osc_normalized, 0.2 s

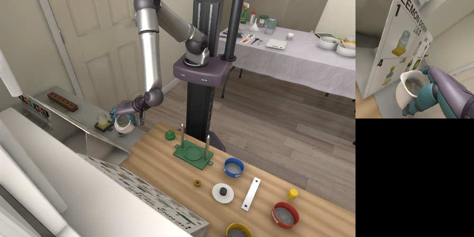R 520 -168 141, -15 -29 -94, 33 -92 23, 84, tips 15 -3 126, 22 97 127, 4 96 127, -12 93 122, -28 94 107. Base. Camera 1053 343 771, -69 -31 -66, -41 91 0

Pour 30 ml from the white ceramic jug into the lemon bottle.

[0.071, 0.241, -0.076, 0.078, -0.172, -0.137, -0.43, 0.000, 0.000, 0.000, 0.000, 0.000, 0.000, 0.000, 0.000, 0.000, 0.000, 0.000, 0.000, 0.000, 0.000, 0.000, 0.000, 0.000, 0.000]
